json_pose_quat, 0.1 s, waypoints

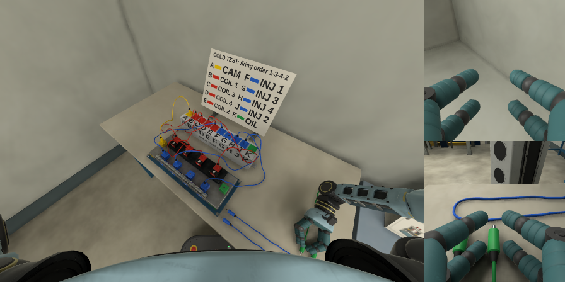R 130 -336 847, -71 61 -35, 65 76 0, 13, tips 19 -14 131, 19 15 131, -19 17 132, -19 -17 131. L 498 410 1521, 65 -14 75, 61 -49 -62, 30, tips 19 23 131, 19 -24 131, -19 -24 131, -19 23 131. Base. Head -2 52. Camera 128 -2 1469, 61 -2 -79, -4 -100 0
{"right": {"position": [0.130, -0.336, 0.847], "rotation": [0.535, -0.284, -0.770, -0.200], "gripper": 0.013, "thumb": [0.019, -0.014, 0.131], "index": [0.019, 0.015, 0.131], "middle": [-0.019, 0.017, 0.132], "ring": [-0.019, -0.017, 0.131]}, "left": {"position": [0.498, 0.410, 1.521], "rotation": [0.449, -0.270, 0.231, -0.820], "gripper": 0.030, "thumb": [0.019, 0.023, 0.131], "index": [0.019, -0.024, 0.131], "middle": [-0.019, -0.024, 0.131], "ring": [-0.019, 0.023, 0.131]}, "base": [0.000, 0.000, 0.000], "head": [-0.036, 0.909]}

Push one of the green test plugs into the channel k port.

{"right": {"position": [0.130, -0.336, 0.845], "rotation": [0.528, -0.288, -0.773, -0.202], "gripper": 0.008, "thumb": [0.019, -0.011, 0.131], "index": [0.019, 0.012, 0.131], "middle": [-0.019, 0.011, 0.131], "ring": [-0.019, -0.011, 0.131]}, "left": {"rotation": [0.449, -0.266, 0.231, -0.821], "gripper": 0.031, "middle": [-0.019, -0.023, 0.131]}, "head": [-0.021, 0.909]}
